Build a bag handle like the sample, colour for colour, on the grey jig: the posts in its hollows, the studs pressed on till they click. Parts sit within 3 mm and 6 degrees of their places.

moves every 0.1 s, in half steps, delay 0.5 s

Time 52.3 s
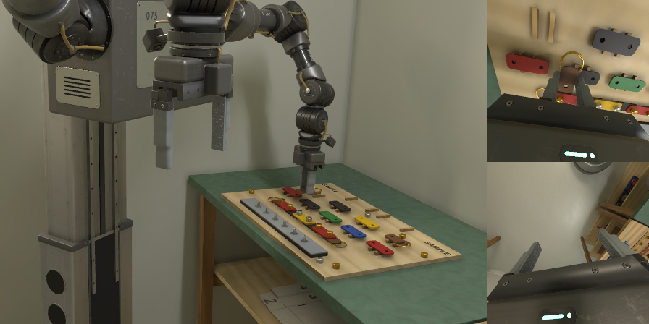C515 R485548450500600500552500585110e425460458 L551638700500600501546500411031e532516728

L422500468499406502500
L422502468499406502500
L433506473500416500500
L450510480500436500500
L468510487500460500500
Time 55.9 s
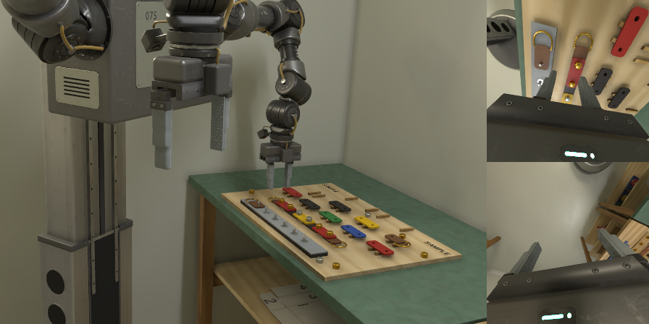C515 R484548450500600500552500585110e425460458 L534633689500600500591500541043e530514729

L499520502
hold
hold
hold
L501514498
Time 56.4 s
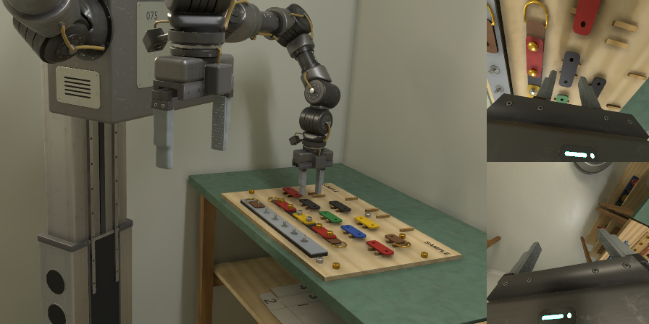C515 R485548450500600500552500585110e425460458 L555639693499600500591501541043e535519726

L501526498
L501528498
L500518500
L500508500
hold
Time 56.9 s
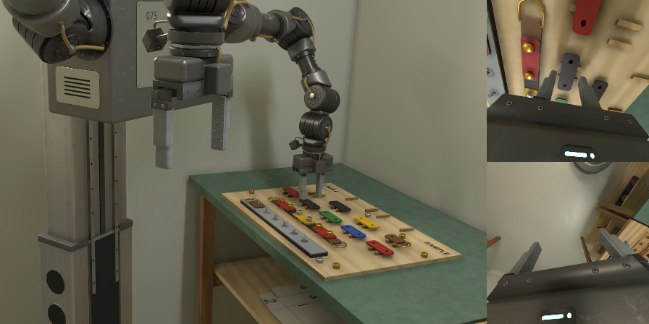C515 R485548450500600500552500585110e425460458 L555641693500600500591500541043e536521725

hold
L500500500500500500460
L500500500500500500460
L500500500500500500460
hold
